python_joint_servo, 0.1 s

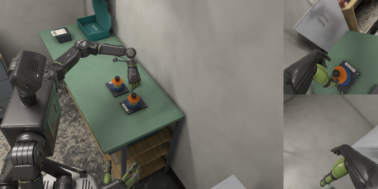R joints 3 34 34 125 -79 47 -143, 418 -285 408, 33 94 3, 86 -32 40, 96, tips 15 -12 123, 21 106 124, 4 106 125, -13 107 122, -28 104 102. L joints 86 65 -89 74 125 -78 -78, 485 371 169, 1 1 -100, -14 99 0, 47, tips 15 -4 124, 15 -89 125, 7 -44 74, -10 -40 65, -22 -39 59. Torso joints 449. Base. Camera 406 -769 1301, 9 69 -72, 100 -7 6
right.servo_j([0.049, 0.592, 0.595, 2.188, -1.381, 0.828, -2.490])
right.gripper.move(0.096)
right.move_thumb(0.015, -0.012, 0.123)
right.move_index(0.021, 0.106, 0.124)
right.move_middle(0.004, 0.106, 0.125)
right.move_ring(-0.013, 0.107, 0.122)
right.move_little(-0.028, 0.104, 0.102)
left.servo_j([1.509, 1.143, -1.551, 1.295, 2.180, -1.356, -1.366])
left.gripper.move(0.047)
left.move_thumb(0.015, -0.004, 0.124)
left.move_index(0.015, -0.089, 0.125)
left.move_middle(0.007, -0.044, 0.074)
left.move_ring(-0.010, -0.040, 0.065)
left.move_little(-0.022, -0.039, 0.059)
torso.move(0.449)
base.move(0.000, 0.000, 0.000)

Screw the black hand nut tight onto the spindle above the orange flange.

right.servo_j([0.047, 0.588, 0.594, 2.186, -1.380, 0.829, -2.496])
left.servo_j([1.554, 1.266, -1.563, 1.490, 2.177, -1.343, -1.284])
left.move_thumb(0.016, -0.005, 0.124)
left.move_middle(0.007, -0.043, 0.073)
left.move_little(-0.021, -0.039, 0.059)
torso.move(0.451)
